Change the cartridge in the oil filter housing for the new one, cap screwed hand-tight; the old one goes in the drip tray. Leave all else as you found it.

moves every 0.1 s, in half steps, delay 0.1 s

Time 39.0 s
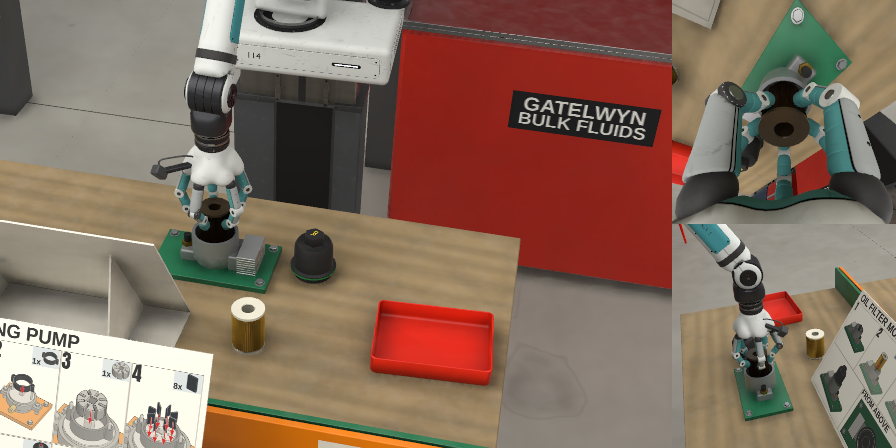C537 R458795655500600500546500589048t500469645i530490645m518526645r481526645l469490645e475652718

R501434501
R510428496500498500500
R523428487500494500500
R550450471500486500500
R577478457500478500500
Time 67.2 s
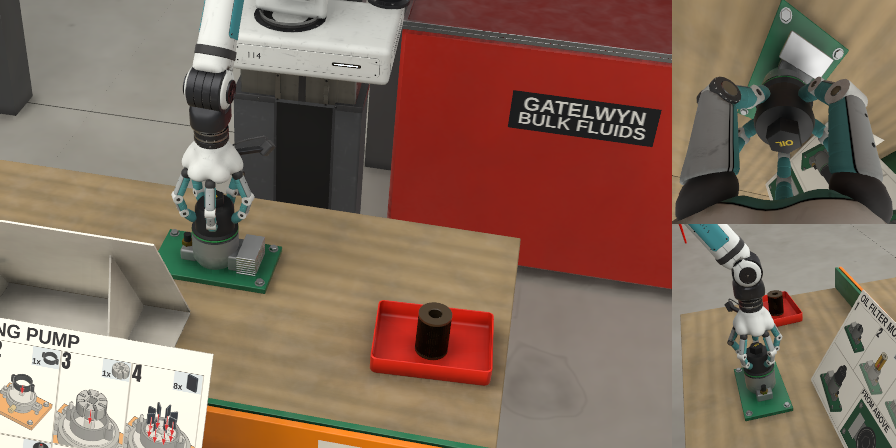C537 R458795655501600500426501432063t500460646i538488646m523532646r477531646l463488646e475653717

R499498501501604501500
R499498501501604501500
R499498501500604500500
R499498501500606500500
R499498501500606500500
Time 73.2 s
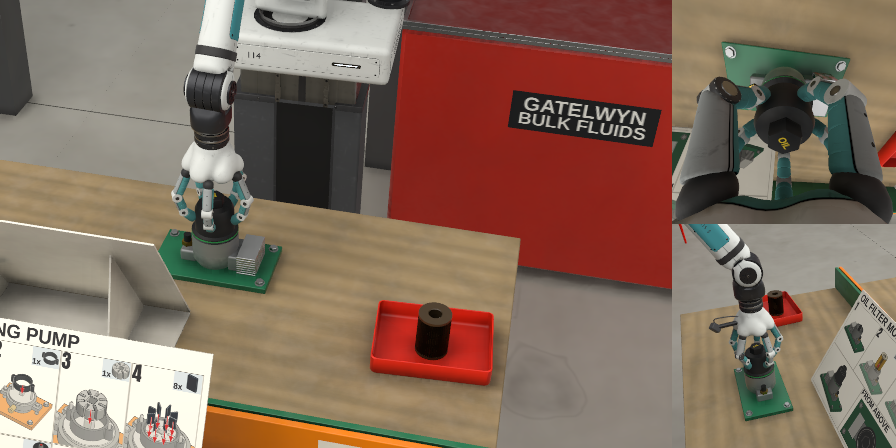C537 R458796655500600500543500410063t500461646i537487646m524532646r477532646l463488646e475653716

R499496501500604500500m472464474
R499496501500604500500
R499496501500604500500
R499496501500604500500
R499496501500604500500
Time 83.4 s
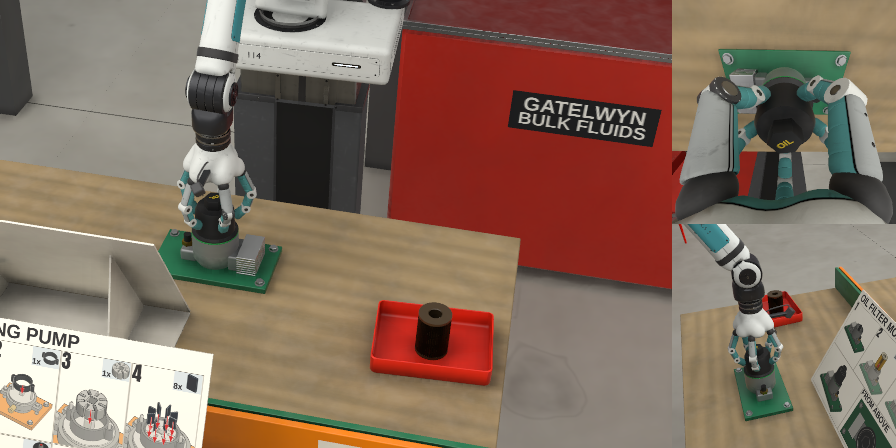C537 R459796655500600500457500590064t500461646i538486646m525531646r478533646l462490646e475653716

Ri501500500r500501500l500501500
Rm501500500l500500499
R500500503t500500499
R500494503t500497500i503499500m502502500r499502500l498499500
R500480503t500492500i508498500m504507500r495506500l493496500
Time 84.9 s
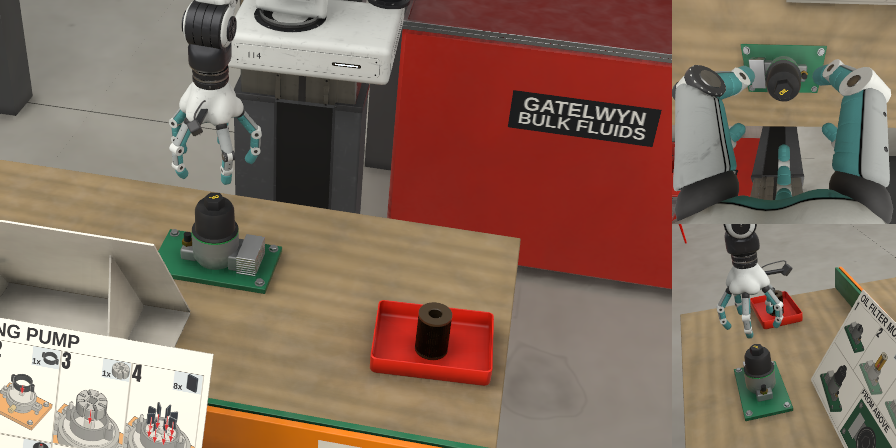C537 R458767655500600500457500590110t500436647i560480646m537551647r463551646l440480647e480643734

hold
hold
hold
hold
hold
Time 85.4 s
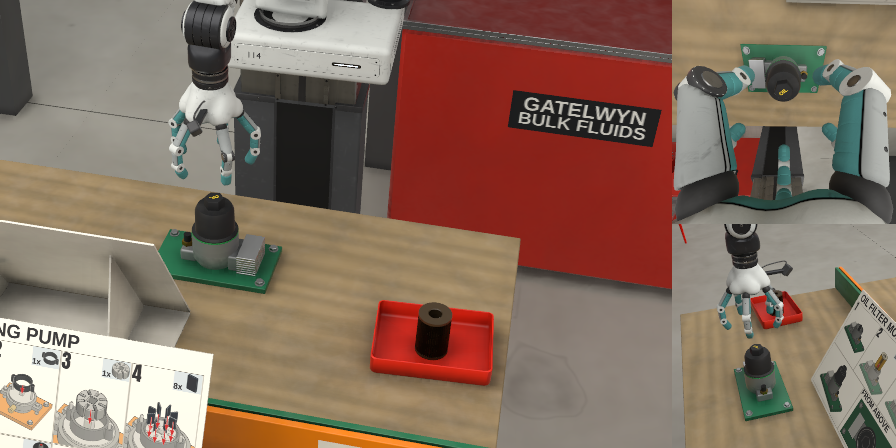C537 R458767655500600500457500590110t500436647i560480646m537551647r463551646l440481647e480643734

hold
hold
hold
hold
hold
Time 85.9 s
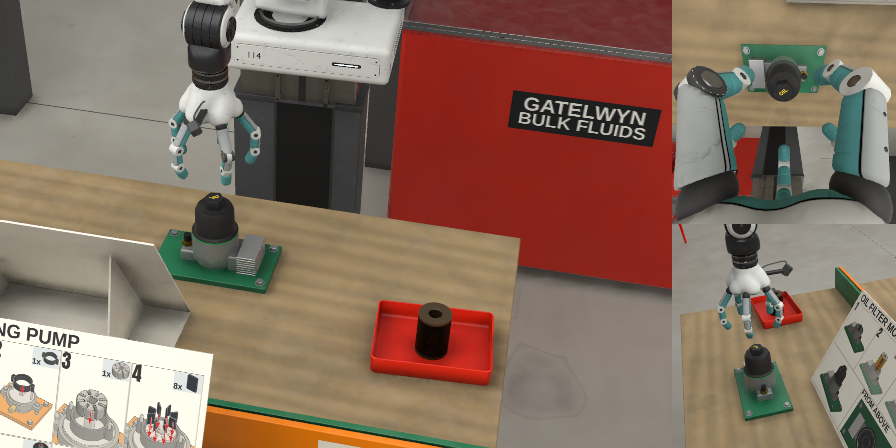C537 R458767655500600500457500590110t500436647i560480646m537551647r463551646l440481647e480643734

done
